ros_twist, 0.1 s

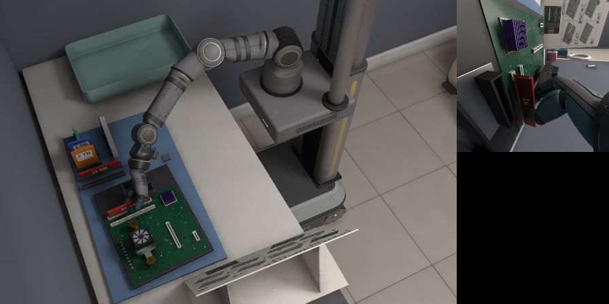R 691 229 56, 67 4 -75, -5 100 0, 12, tips 12 28 103, 20 52 105, 6 53 106. Base. Camera 723 1065 1398, -23 -54 -81, -91 42 -2

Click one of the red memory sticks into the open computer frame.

twist: {linear: {x: 0.001, y: -0.004, z: 0.013}, angular: {x: 0.00, y: 0.00, z: 0.00}}
gripper: {position: 0.012}
thumb: {thumb_x: 0.000, thumb_y: 0.000, thumb_z: 0.000}
index: {index_x: 0.000, index_y: 0.000, index_z: 0.000}
middle: {middle_x: 0.000, middle_y: 0.000, middle_z: 0.000}
cmd_vel: {linear: {x: 0.000, y: 0.000}, angular: {z: 0.00}}
